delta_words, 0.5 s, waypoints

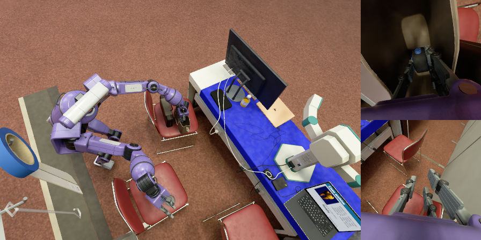R 48 1128 45, 49 76 -42, -65 0 -76, 27. L 165 1672 869, 0 100 0, -96 0 -29, 32. Camera 2215, 8 89 45, 100 -9 0

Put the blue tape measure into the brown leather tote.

R right 0 L down 12 tipaway 0 close 32
